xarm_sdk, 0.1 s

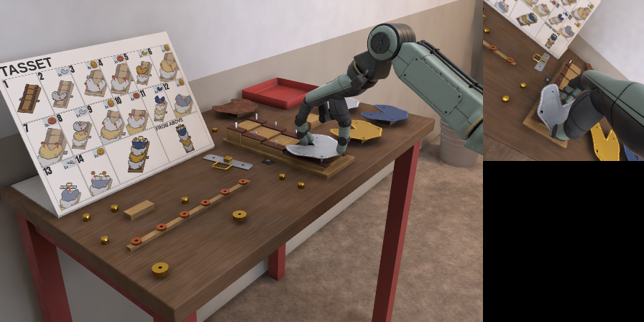R 534 20 857, 0 0 -100, 99 16 0, 67, tips 19 10 149, 30 97 150, 9 96 150, -14 51 68. Base. Camera -92 782 1277, 69 -58 -43, -65 -76 -1
arm.set_servo_cartesian([533.7, 20.4, 856.8, -179.8, -0.3, 99.2])
arm.set_gripper_position(497)
arm.move_thumb(19.3, 10.0, 149.1)
arm.move_index(30.3, 96.7, 150.3)
arm.move_middle(9.1, 96.0, 149.8)
arm.move_ring(-13.5, 50.6, 67.6)
base.move(0.0, 0.0, 0.0)

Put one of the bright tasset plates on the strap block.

arm.set_servo_cartesian([533.5, 20.5, 854.1, -179.8, -0.3, 99.1])
arm.set_gripper_position(389)
arm.move_thumb(19.6, 18.4, 148.9)
arm.move_index(30.6, 92.0, 150.0)
arm.move_middle(8.4, 92.1, 149.1)
arm.move_ring(-13.5, 50.7, 67.5)
